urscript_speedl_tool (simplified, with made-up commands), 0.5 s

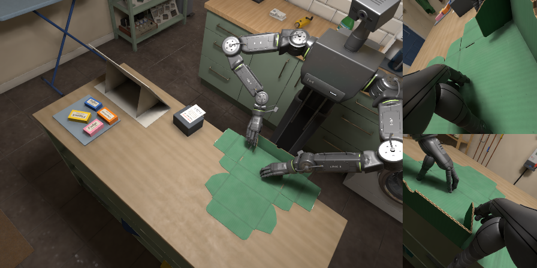R 407 1025 745, 22 96 -20, -46 -8 -88, 81, tips 13 -10 103, 18 91 103, 3 89 105, -11 90 102, -24 88 86. L 472 1066 562, 0 100 0, 98 0 -19, 81, tips 13 9 104, 17 -87 105, 2 -90 103, -11 -90 102, -24 -88 86. Base. Camera 1918, 9 81 58, 99 -12 0

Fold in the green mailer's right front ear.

right: speedl(in_tool([0.001, 0.000, 0.001, 0.00, 0.00, 0.00]), a=5)
right: rq_move(0)
right: set_thumb([0.000, 0.008, 0.002])
right: set_index([-0.001, -0.006, 0.002])
right: set_middle([0.001, -0.007, 0.001])
right: set_ring([0.001, -0.005, 0.000])
right: set_little([0.000, -0.004, 0.002])
left: speedl(in_tool([0.000, 0.000, 0.000, 0.00, 0.00, 0.00]), a=5)
left: rq_move(1)
left: set_thumb([0.000, 0.000, 0.000])
left: set_index([0.000, 0.000, 0.000])
left: set_middle([0.000, 0.000, 0.000])
left: set_ring([0.000, 0.000, 0.000])
left: set_little([0.000, 0.000, 0.000])
set_base([0.000, 0.000, 0.000])
